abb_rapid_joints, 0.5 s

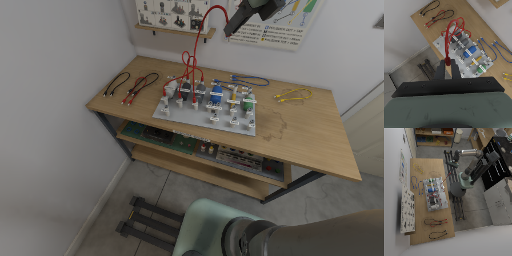R joints -8 -5 7 86 27 74 -46, 441 214 1268, 28 51 -81, 87 -50 -2, 14. Torso joints 421. Base. Camera 2 173 1423, 56 19 -80, 32 -95 0
MoveAbsJ [-8.5,-5.1,7.0,85.7,26.5,74.4,-45.7], vmax, fine, tool0;
g_MoveTo 13.7;
Set_torso [420.7];
Set_base [0.0,0.0,0.0];

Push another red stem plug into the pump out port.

MoveAbsJ [-8.7,-7.1,7.1,91.2,27.2,71.1,-47.1], vmax, fine, tool0;
g_MoveTo 0.7;
Set_base [0.0,0.2,0.0];
